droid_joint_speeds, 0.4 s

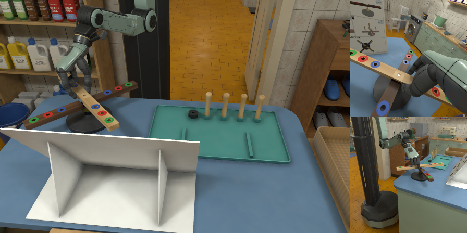R joints 43 5 110 -2 -75 29, 496 -348 954, 26 12 -96, 40 -92 -1, 15, tips 19 32 148, 20 79 150, 8 54 76, -13 52 67. Torso joints 751. Camera 1379 -249 1480, -76 21 -61, 27 96 0

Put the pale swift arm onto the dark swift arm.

[-0.01, -0.01, -0.01, -0.02, 0.02, 0.03, 1.00, 0.000, 0.000, 0.000, 0.000, 0.000, 0.000, 0.000, 0.000, 0.000, 0.000, 0.000, 0.000, 0.000]
